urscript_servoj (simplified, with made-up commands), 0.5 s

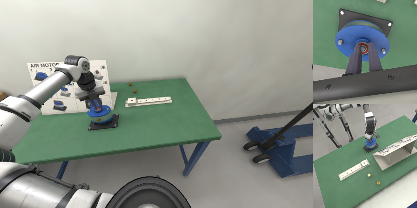R joints -73 102 83 94 78 96 -47, 720 222 132, 0 1 -100, 42 -91 -1, 14. Torso joints 598. Camera 252 -13 545, 72 -12 -69, -16 -99 0
servoj([-1.2734, 1.7858, 1.4469, 1.6421, 1.3570, 1.6754, -0.8269])
rq_move(223)
set_torso([0.598])

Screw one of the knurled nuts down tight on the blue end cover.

servoj([-1.0910, 1.7920, 1.4707, 1.6190, 1.5264, 1.5031, -0.8411])
rq_move(148)
